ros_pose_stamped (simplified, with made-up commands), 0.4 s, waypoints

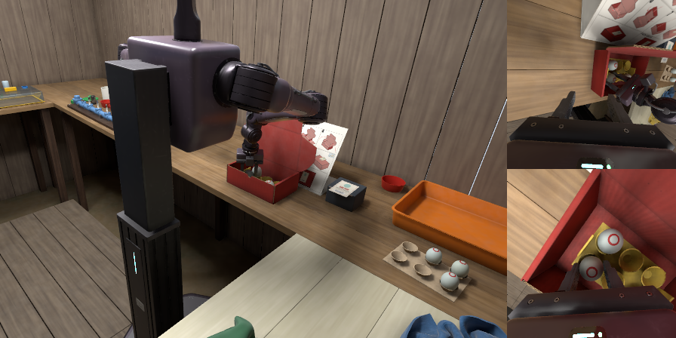R 431 78 47, 14 13 -98, 67 -74 0, 44. L 447 271 199, 0 -50 -87, 1 -87 50, 60. Base. Camera -549 -746 698, 70 57 -44, 65 -75 6
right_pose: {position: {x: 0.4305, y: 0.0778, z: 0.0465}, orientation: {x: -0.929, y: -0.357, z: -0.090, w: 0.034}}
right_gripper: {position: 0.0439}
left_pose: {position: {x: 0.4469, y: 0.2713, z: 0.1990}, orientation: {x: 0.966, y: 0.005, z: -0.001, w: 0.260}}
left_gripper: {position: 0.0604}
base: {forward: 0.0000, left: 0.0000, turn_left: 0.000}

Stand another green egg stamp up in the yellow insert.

right_pose: {position: {x: 0.4307, y: 0.0779, z: 0.0467}, orientation: {x: -0.928, y: -0.361, z: -0.089, w: 0.033}}
right_gripper: {position: 0.0558}
left_pose: {position: {x: 0.4470, y: 0.2710, z: 0.1990}, orientation: {x: 0.967, y: 0.004, z: 0.000, w: 0.256}}
base: {forward: 0.0000, left: 0.0002, turn_left: 0.000}
